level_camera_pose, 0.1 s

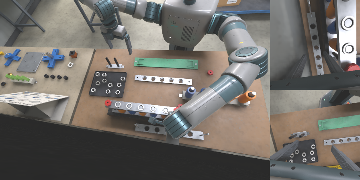R -188 603 535, 0 100 0, 90 0 -43, 128. L 67 700 58, 0 100 0, 16 -1 99, 67. Base. Camera 844, -15 91 39, 99 16 0
R453651384500600500590500457128 L517675264500600500516499599067 B500500500

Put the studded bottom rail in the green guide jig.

L517688265500600501516499599067
